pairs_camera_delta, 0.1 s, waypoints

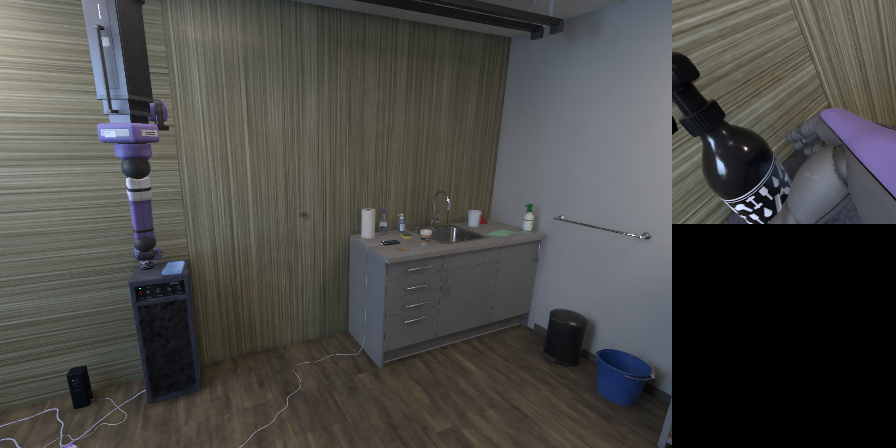R -1193 198 2114, -75 30 59, 55 -20 81, 93, tips 15 -10 121, 21 103 119, 4 105 123, -13 106 119, -28 102 98. Base. Camera 772, 0 -97 -24

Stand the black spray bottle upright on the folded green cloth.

position x=-26 y=+6 z=+20 rotation rx=-0.2 ry=-0.2 rz=+0.4 index index_x=+0 index_y=+0 index_z=+0 middle middle_x=+0 middle_y=+1 middle_z=+0 ring ring_x=+0 ring_y=+0 ring_z=+0 little little_x=+0 little_y=+0 little_z=+0 | base forward=+0 left=-1 turn_left=+0.0
